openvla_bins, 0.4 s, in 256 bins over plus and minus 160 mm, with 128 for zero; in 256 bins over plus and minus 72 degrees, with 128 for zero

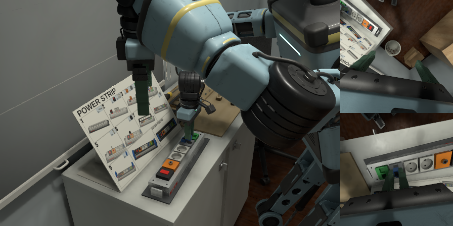R 70 76 1163, 2 86 51, -43 47 -77, 13. L -49 -38 644, 2 86 51, 1 51 -86, 110. Base. Camera 753, -2 -86 -51

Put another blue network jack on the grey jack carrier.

130 140 135 128 127 128 0 128 128 128 128 128 128 255 128 128 128
